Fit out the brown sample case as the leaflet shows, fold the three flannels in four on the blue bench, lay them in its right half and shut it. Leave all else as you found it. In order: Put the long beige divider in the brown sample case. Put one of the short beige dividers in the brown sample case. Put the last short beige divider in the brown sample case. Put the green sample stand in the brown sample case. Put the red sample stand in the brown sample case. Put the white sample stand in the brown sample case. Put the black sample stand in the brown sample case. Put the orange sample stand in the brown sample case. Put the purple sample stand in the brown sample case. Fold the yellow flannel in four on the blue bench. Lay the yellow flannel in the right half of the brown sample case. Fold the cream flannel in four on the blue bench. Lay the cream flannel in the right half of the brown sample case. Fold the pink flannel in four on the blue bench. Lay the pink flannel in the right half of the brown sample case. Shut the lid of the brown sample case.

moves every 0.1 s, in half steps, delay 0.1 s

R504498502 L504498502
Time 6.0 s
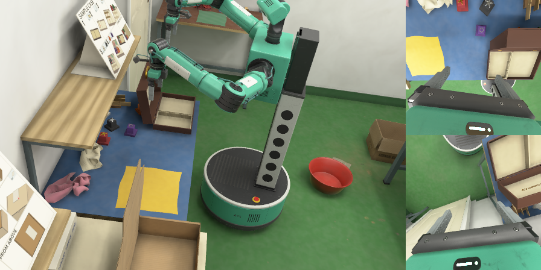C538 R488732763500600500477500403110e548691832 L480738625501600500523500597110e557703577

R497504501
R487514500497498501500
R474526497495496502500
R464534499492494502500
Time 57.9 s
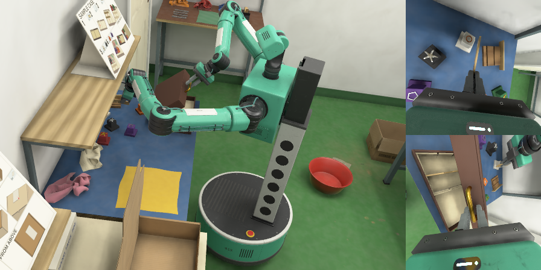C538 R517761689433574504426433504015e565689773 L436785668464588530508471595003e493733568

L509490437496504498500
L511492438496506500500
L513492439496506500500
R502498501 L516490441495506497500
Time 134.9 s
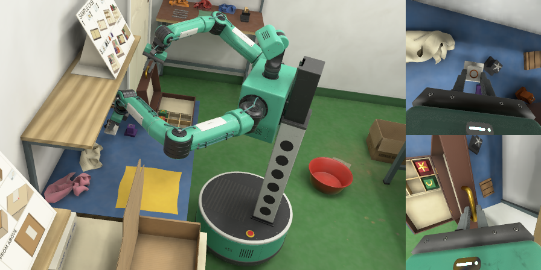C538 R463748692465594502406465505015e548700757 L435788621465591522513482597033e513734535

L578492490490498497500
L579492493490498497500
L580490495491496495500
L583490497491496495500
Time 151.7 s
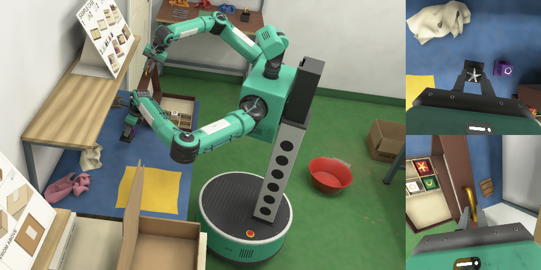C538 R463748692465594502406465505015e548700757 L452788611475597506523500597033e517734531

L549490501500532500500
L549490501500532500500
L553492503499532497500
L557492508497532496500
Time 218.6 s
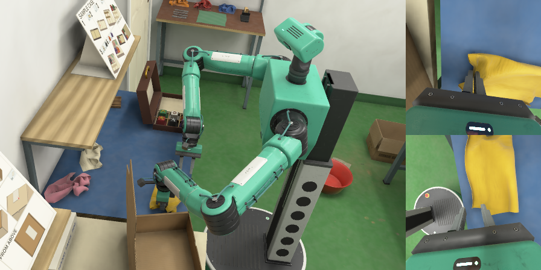C538 R523799567498594467400500506036e521713671 L501808519500600505506495600004e546720442

R501508494498498499496
R502512492
R504514493499500502496
R504514493499500502500
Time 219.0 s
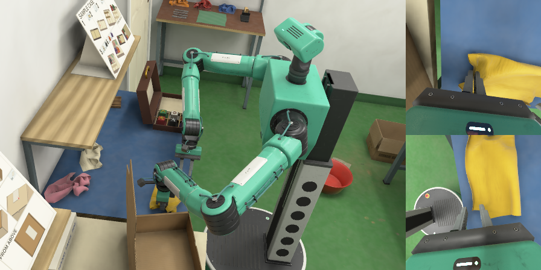C538 R523802565498594466400500505025e521715670 L501808519500600505506495600004e546720442

R503514495500500500496
R501514498
R501512498
R503508499
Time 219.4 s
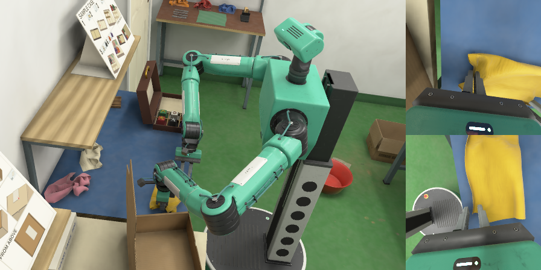C538 R523805564498594466400500505021e521718668 L501808519500600505506495600004e546720442

R502504501
hold
hold
hold
R502498501500500500496
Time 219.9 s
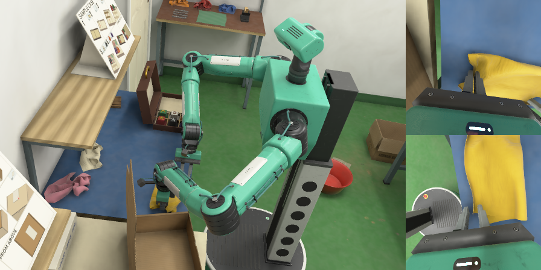C538 R523806564498594466400500505021e521718668 L501808519500600505506495600004e546720442

hold
R502498501500500500496
hold
R502498501500500500497
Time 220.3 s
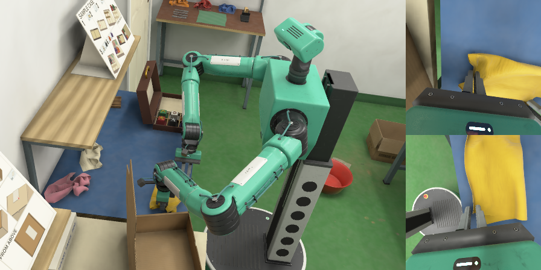C538 R523806564498594466400500505013e521718668 L501808519500600505506495600004e546720442

hold
R502500501500500500497
hold
R502500501499500502497
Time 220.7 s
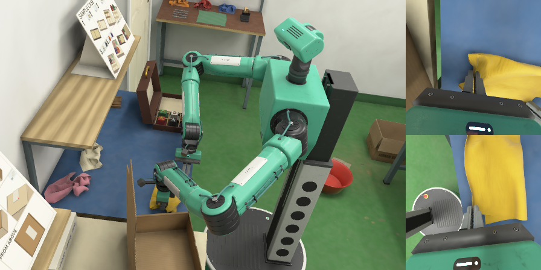C538 R523806564498594466400500505003e521718668 L501808519500600505506495600004e546720442

R502498501
hold
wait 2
R502498501500500500506
hold
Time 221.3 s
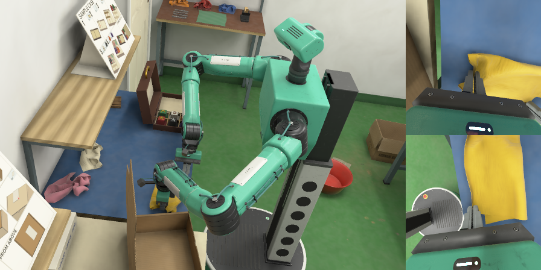C538 R523806564498594466400499505001e521718668 L501808519500600505506495600004e546720442

hold
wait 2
R501498503
R498496508
R494494511
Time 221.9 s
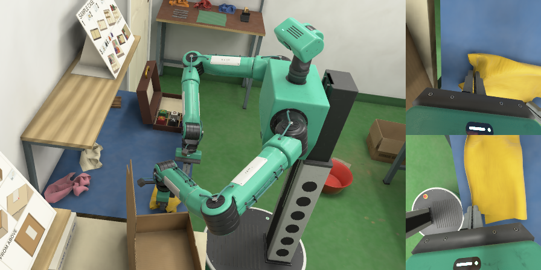C538 R522805565498594466400499505001e521718669 L501808519500600505506495600004e546720442

R493494512
R492496514501500498500e501486512
R491496516
R489496517
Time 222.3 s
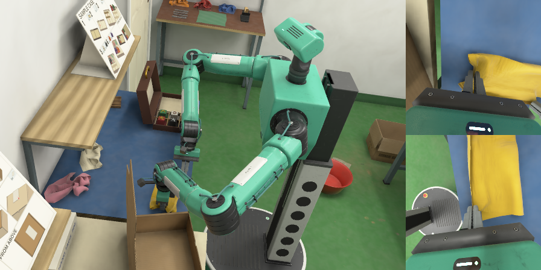C538 R520805567499594466400500505001e521716671 L501808519500600505506495600004e546720442

R490498515
R488500514
R488500514
R488502514
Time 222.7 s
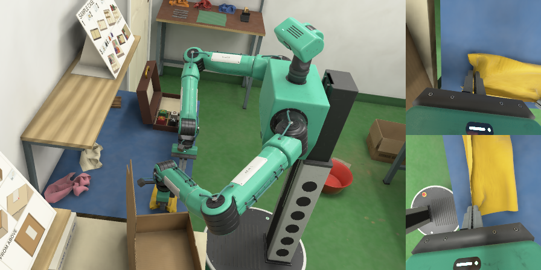C538 R518805570499594466400500505001e522715673 L501808519500600505506495600004e546720442

R489502512
R491502509
R494502506
R497502505
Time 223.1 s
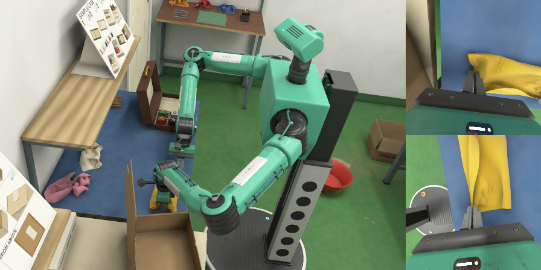C538 R515805572499594466400500505001e522715675 L501808519500600505506495600004e546720442

hold
hold
hold
R502492501500500500500
R498482499
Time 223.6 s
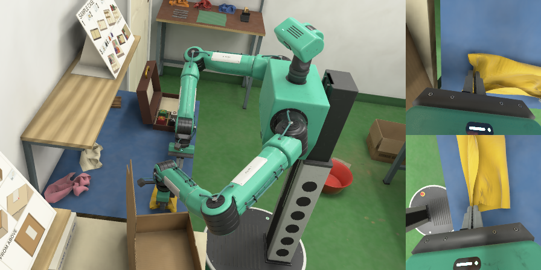C538 R515805572499594465400500505001e522715675 L501808519500600505506495600004e546720442

R495472497497500501500
R494468494
R492464494497500501500
R489462492496500500500
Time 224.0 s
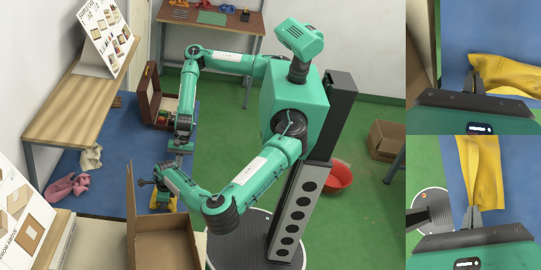C538 R513799571498593464400500505001e522712676 L501808519500600505506495600004e546720442

R484462491496500500500
R483462493496500500500e499482502
R481462492495500502500e498480499
R480464491
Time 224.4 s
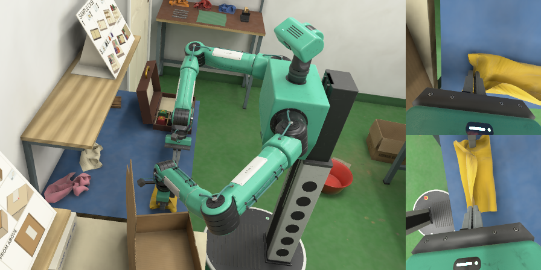C538 R510792569498592461400500505001e522709677 L501808519500600505506495600004e546720442

R480468491497500501500
R479472493496500500500
R482476495
R488482498
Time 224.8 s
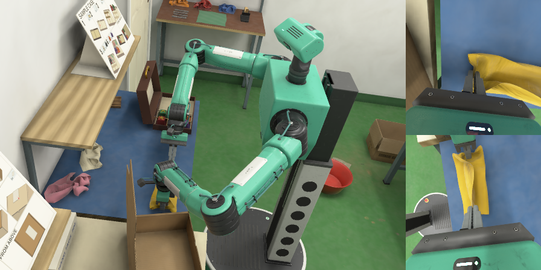C538 R505786567498591458400500505001e522706676 L501808519500600505506495600004e546720442

R494490499
hold
hold
hold
L503498499498500499529
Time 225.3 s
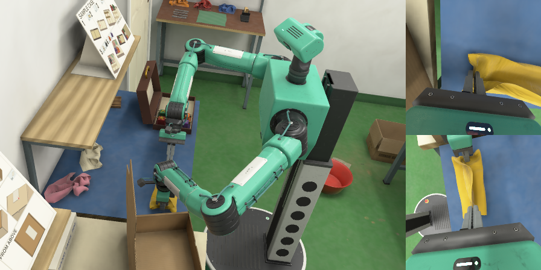C538 R504784567498591458400500505001e522706676 L501808519500600505506495600004e546720442

L501498498497500501500
L501498498
hold
L502496501
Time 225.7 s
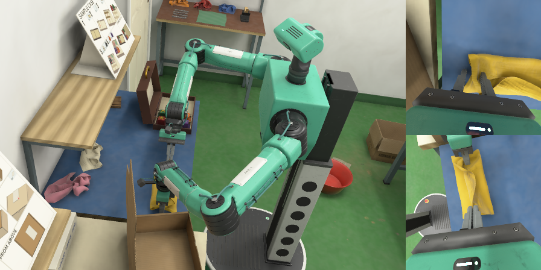C538 R504784567498591458400500505001e522706676 L501808518500600504506496600033e546720442

hold
hold
hold
L503482504
L503466504
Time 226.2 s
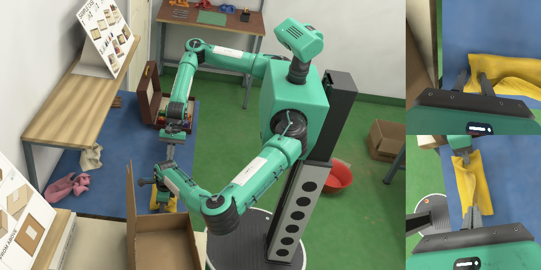C538 R504784567498591458400500505001e522706676 L501808518500600504506496600033e546719442

L504460505498506499500
L504464505496516498500
L505468503496524500500
L508470502495526502500
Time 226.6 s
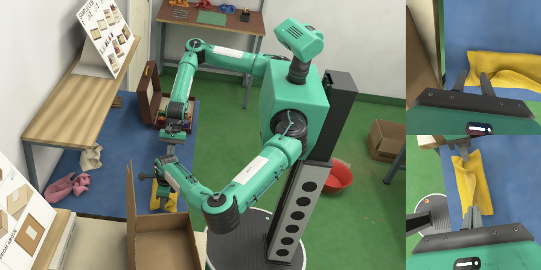C538 R504784567498591458400500505001e522706676 L502801519501600503511497599033e546717441

L513474500495528502500
L513478500496528500500
L513484500496528500500
L512488499496528500500
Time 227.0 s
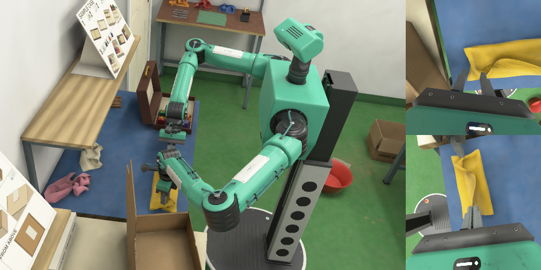C538 R504784567498591458400500505001e522706676 L503795519500600499531501595033e546715441

L510492499496528500500e493490505
L509496500496528500500
L511498501496530498500
L509498500496530498500
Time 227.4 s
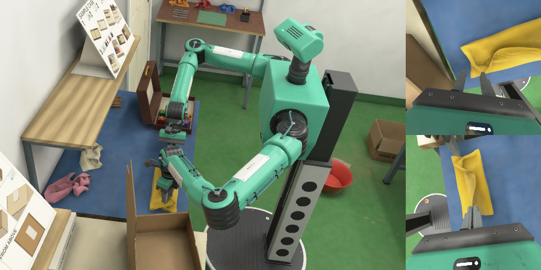C538 R504784567498591458400500505001e522706676 L506794519500600496553504585033e545713441

L509498500496528498500
L509498500496528498500
L509498500498528499500
L509498500498528499500
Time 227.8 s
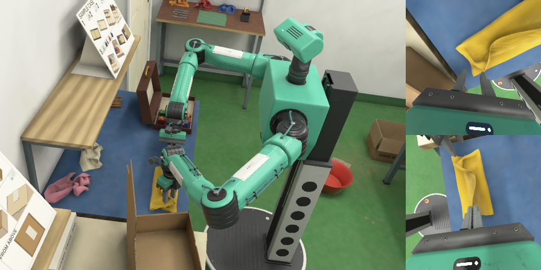C538 R504784567498591458400500505001e522706676 L507794518501600494570504571033e545712441

L507498499496528498500
L507498499496528498500
L508498502497528496500e493494505
L509498500497528496500e493492505
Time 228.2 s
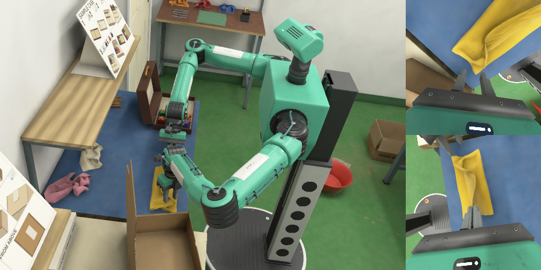C538 R504784567498591458400500505001e522706676 L508794518501600492584504555033e544712442

L507498499496528498500e493492505
L507498499496528498500
L506498501498530499500
L506498501498528499500
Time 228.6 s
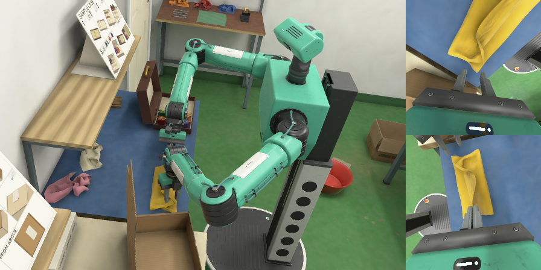C538 R504784567498591458400500505001e522706676 L509794518501599490592503538033e544710442

L507498499496526498500
L507498499496524498500
L504498500498520499500
L504498502498514499500
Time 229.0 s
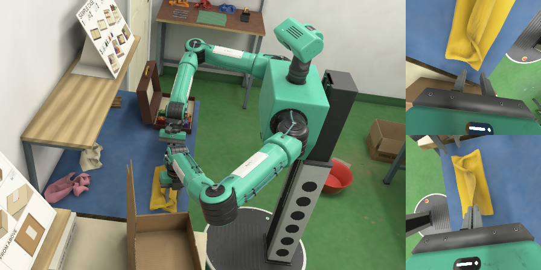C538 R504784567498591458400500505001e522706676 L511794517500599488598502517033e543710442

L504498502500508500500
hold
hold
hold
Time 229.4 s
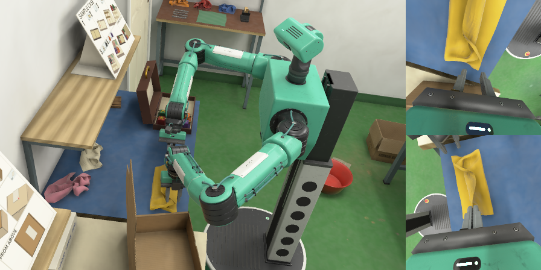C538 R504784567498591458400500505001e522706676 L511794517499599488599502512033e543710442

L502498505500494500491
L501500510500488500500
L504502514502484501500
L505502516504480502500
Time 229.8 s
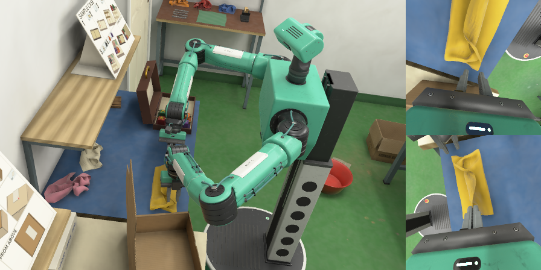C538 R504784567498591458400500505001e522706676 L511794519500599488598502518024e543711443

L507504517503476504500
L504506518503474504500
L504508518504472502500
L503510515504472502500
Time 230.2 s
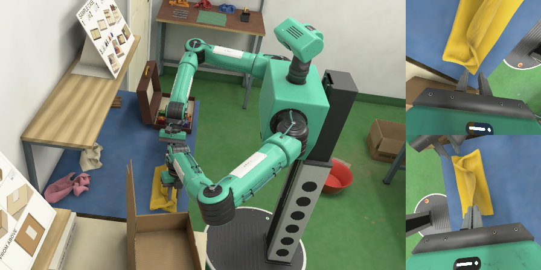C538 R504784567498591458400500505001e522706676 L511796522500600491594503535024e541713444

L503510511504474502500e495504504
L504512509504474502500
L503512506504474502500
L502514505505476503500
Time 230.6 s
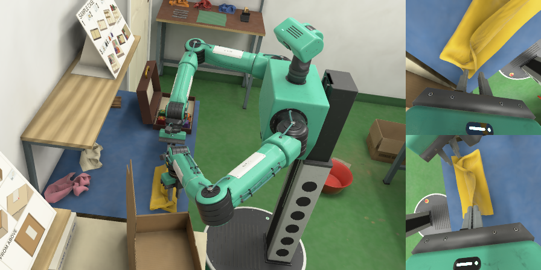C538 R504784567498591458400500505001e522706676 L512798524500600493586503551024e541714445

L503516504505482503500
L503518504504488500500
L502520501504490500500
L502520501504492500500
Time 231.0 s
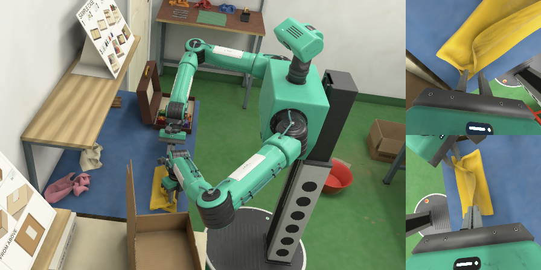C538 R504784567498591458400500505001e522706676 L512803525500600497577502564024e542717444

L504518502504494500500
L503512504504496500500
L501504503502498501500
L502500501
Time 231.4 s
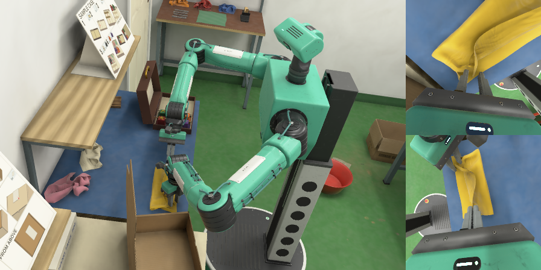C538 R504784567498591458400500505001e522706676 L512806525500600500574500567024e543719444

hold
hold
L502498501500500500496
hold
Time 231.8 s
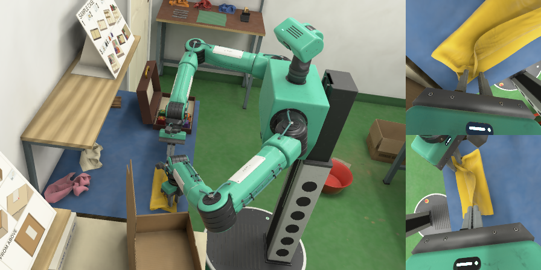C538 R504784567498591458400500505001e522706676 L512806525500600500574500567022e543719444

L502498501500500500496
hold
L501498503500500500496
hold
